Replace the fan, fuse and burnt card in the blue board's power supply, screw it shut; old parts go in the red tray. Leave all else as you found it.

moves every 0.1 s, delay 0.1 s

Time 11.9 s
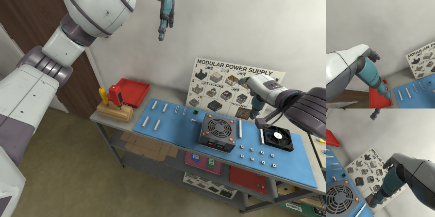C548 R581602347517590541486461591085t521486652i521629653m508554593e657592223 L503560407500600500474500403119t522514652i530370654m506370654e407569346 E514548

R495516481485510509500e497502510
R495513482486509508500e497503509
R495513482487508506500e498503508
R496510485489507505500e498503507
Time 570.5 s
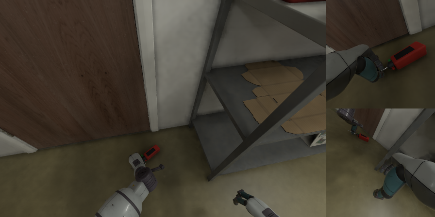C552 R585691255500600500463500593070t521513653i530603654m506604655e634583137 L458734319488598515560519422001t522451652i530430654m506430654e419652200 E494552

L488499496500504500500
hold
L500500500
L500500500
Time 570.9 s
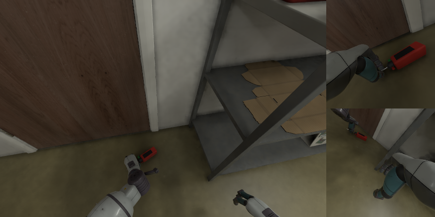C552 R585691255500600500463500593070t521513653i530603654m506604655e634583137 L454734317489598515556519419001t522451652i530430654m506430654e411649197 E494552

Lt501490497i499507498
Lt500497499i500502499m500502499
Lt500501500i501500500m500499500
Li500499500
Li500499500m500499500
Lt500500499i500499500m500499500
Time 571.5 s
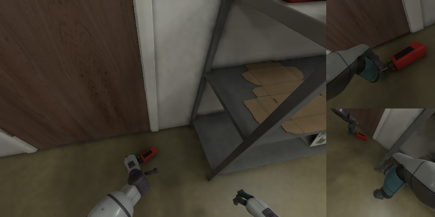C552 R585691255500600500463500593070t521513653i530603654m506604655e634583137 L454734317489598515556519419004t521453653i530428654m506428654e411649197 E494552

Lt500502500i500497500m500497500
Lt500509500i500493500m500493500
Lt500511500i500492500m500493500
Lt500508500i500495500
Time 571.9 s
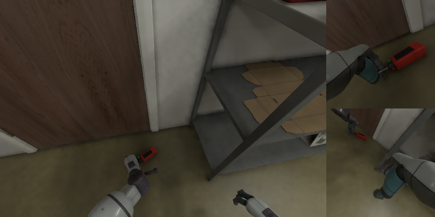C552 R585691255500600500463500593070t521513653i530603654m506604655e634583137 L454734317489598515556519419018t521460652i530422654m506422654e411649197 E494552

Lt500504501
hold
R498500500i500499500 L499498500m500499500
R486501501t500504500i500497500m500498500 L498489498
R472503502500499500500t500501500i500499500m500499500 L497477495t500502500i500498501m500498501
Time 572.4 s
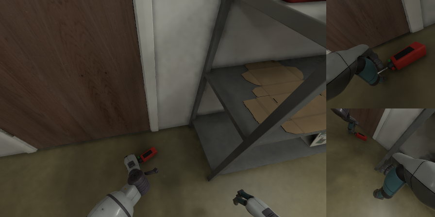C552 R585691255500600500463500593070t521513653i530603654m506604655e632585136 L453734317489598515556519419024t521465653i530420654m505420654e410649197 E494552

R458505504m500499500 L492466490499502500500t500505500i500495501m500495501e478491489
R449506505500498500500 L486461487498505500500t500508500i500492500m500492500e466486488
R445506506 L476462485497509499500t500510500i500490500m500490500e453479486
R445507508499498501500 L469467482496512499500t500511500i500489500m500489500e444472485
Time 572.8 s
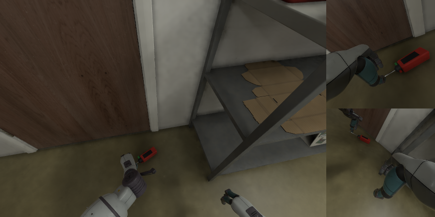C552 R567693256500600500461500592068t521514653i530602654m506603655e618600135 L449720313490598514552518416037t521471653i530413655m505413655e398644192 E494552

R446507512499497502500 L462471480496514499500t500509500i500491500m500491500e436463487
R448507516499497502500 L460473479495516498500e432454489
R450507520499497503500 L459474478494517498500e430446492
R452508523498497504500 L459473479494517498500e431440496
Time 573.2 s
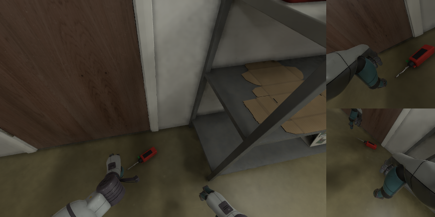C552 R545696262499600499458500591068t521514653i530602654m506603655e604617140 L435708305494599510534512407057t521481653i530403655m505403655e372627187 E494552

R454509527498497504500 L459474479495517498500e434434498
R455509530497496505500 L459474479495517497500
R456509533497496505500 L462476481495515497500
R457509536497496506500 L467479484495513498500
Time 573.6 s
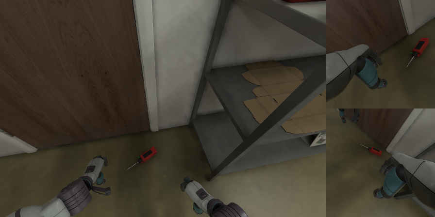C552 R528700271494600496455501589068t521514653i530602654m506603655e597629151 L421699297497600505514506401058t521481653i530403655m505403655e353607187 E494552

R457509536497496506500 L475485487496510498500
R458509537497496506500 L482489491497507498500
R458510537498496506500 L490494495498504499500
R460510538498496506500
